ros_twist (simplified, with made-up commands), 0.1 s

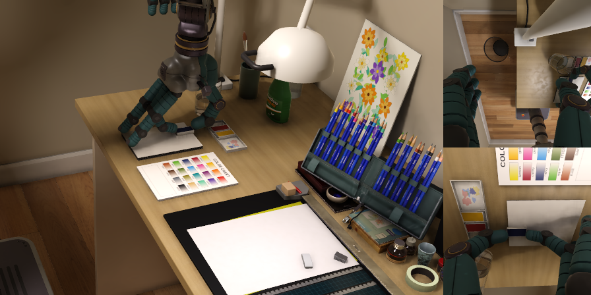R 688 -37 19, -3 1 -100, -100 0 3, 40, tips 0 -36 208, 37 159 212, 0 32 211, -37 155 214. L 782 247 205, 0 0 -100, 0 -100 0, 202, tips 0 120 232, 37 -117 234, 0 -117 234, -37 -117 234. Camera -16 -1586 1030, 40 75 -53, 90 -43 7

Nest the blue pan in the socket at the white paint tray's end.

right_twist: {linear: {x: -0.002, y: 0.001, z: 0.031}, angular: {x: 0.00, y: 0.00, z: 0.00}}
right_gripper: {position: 0.037}
right_thumb: {thumb_x: 0.000, thumb_y: 0.000, thumb_z: 0.000}
right_index: {index_x: 0.000, index_y: 0.000, index_z: 0.000}
right_middle: {middle_x: 0.000, middle_y: 0.000, middle_z: 0.000}
right_ring: {ring_x: 0.000, ring_y: 0.000, ring_z: 0.000}
left_twist: {linear: {x: 0.000, y: 0.000, z: 0.000}, angular: {x: 0.00, y: 0.00, z: 0.00}}
left_gripper: {position: 0.202}
left_thumb: {thumb_x: 0.000, thumb_y: 0.000, thumb_z: 0.000}
left_index: {index_x: 0.000, index_y: 0.000, index_z: 0.000}
left_middle: {middle_x: 0.000, middle_y: 0.000, middle_z: 0.000}
left_ring: {ring_x: 0.000, ring_y: 0.000, ring_z: 0.000}
